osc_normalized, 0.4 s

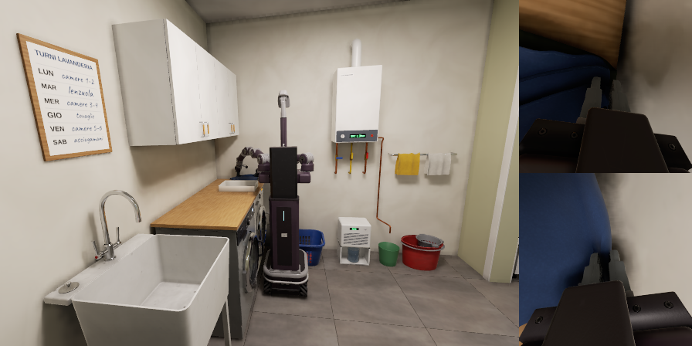R 585 367 940, 58 61 -54, 74 -12 66, 15. L 606 581 937, 43 24 -87, 90 -7 42, 16. Base. Camera -2005 -107 1484, 97 16 -19, 16 -99 -3

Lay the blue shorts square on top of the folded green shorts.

[0.009, -0.013, 0.042, 0.006, -0.003, 0.001, 0.54, 0.015, -0.005, 0.042, 0.001, -0.004, 0.002, 0.54, 0.000, 0.000, 0.000]
